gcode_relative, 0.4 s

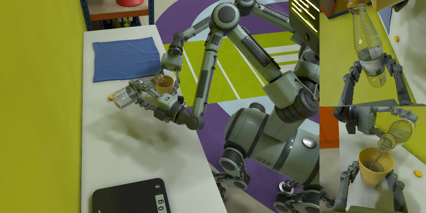R 524 276 52, -25 87 -42, 96 28 0, 66. L 565 401 133, 100 -4 0, 0 5 -100, 59. Camera 156 867 725, 37 -56 -74, -84 -55 0

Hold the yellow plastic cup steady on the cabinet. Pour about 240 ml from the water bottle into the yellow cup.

T1 G91 G1 X0.0 Y0.0 Z0.0 A0.0 B0.0 C0.0 S62.2
T2 G91 G1 X0.2 Y-0.5 Z2.4 A0.8 B-0.3 C0.0 S51.3
